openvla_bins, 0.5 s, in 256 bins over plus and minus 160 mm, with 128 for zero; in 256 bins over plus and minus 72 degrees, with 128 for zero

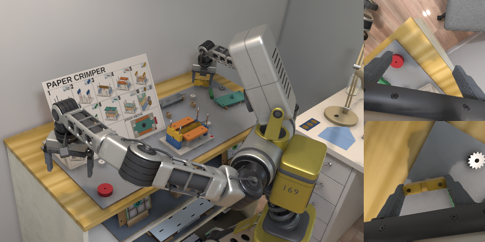R 97 -196 2015, -7 61 79, 99 13 -1, 71. L -332 145 1233, -10 82 56, -99 -14 3, 110. Base. Camera 1016, 10 -82 -56

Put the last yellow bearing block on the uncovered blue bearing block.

127 146 45 125 143 139 141 128 128 128 128 128 128 255 128 128 128
